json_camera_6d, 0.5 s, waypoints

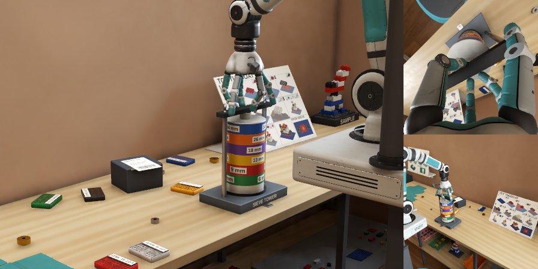R 117 -81 1834, 0 97 25, -74 -16 65, 35, tips 0 -28 147, 91 -30 145, 15 20 146, -15 19 146, -91 -29 144. Base. Camera 646, 0 -97 -25
{"arm": {"position": [0.117, -0.081, 1.834], "rotation": [-0.674, 0.186, -0.715, -0.739, -0.165, 0.653], "gripper": 0.035, "thumb": [0.000, -0.028, 0.147], "index": [0.091, -0.030, 0.145], "middle": [0.015, 0.020, 0.146], "ring": [-0.015, 0.019, 0.146], "little": [-0.091, -0.029, 0.144]}, "base": [0.000, 0.000, 0.000]}

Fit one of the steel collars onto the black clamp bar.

{"arm": {"position": [0.106, -0.141, 1.809], "rotation": [-0.674, 0.186, -0.715, -0.739, -0.165, 0.653], "gripper": 0.055, "thumb": [0.000, -0.036, 0.147], "index": [0.112, -0.036, 0.130], "middle": [0.021, 0.029, 0.147], "ring": [-0.021, 0.028, 0.147], "little": [-0.111, -0.036, 0.130]}, "base": [0.000, 0.000, 0.000]}
